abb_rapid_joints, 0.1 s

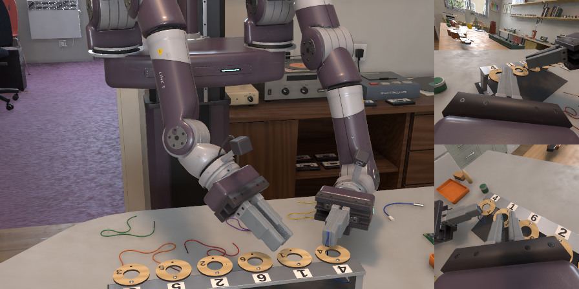R joints -15 59 33 60 -44 -33 -157, 638 49 886, 62 55 -55, 67 -74 0, 14. L joints 13 69 62 24 -52 -71 -161, 621 142 871, 81 -59 -5, -59 -81 0, 0. Torso joints 767. Base. Camera 1310 -164 1303, -92 16 -35, 17 98 0
T_ROB_R: MoveAbsJ [-14.6,58.6,32.9,60.3,-43.9,-33.2,-157.2], vmax, fine, tool0;
T_ROB_R: g_MoveTo 14.0;
T_ROB_L: MoveAbsJ [12.5,68.9,62.5,24.0,-52.3,-71.4,-161.0], vmax, fine, tool0;
T_ROB_L: g_MoveTo 0.0;
Set_torso [767.0];
Set_base [0.0,0.0,0.0];

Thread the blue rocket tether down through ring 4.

T_ROB_L: MoveAbsJ [12.6,69.0,62.4,24.0,-52.4,-71.4,-160.9], vmax, fine, tool0;
T_ROB_L: g_MoveTo 14.0;
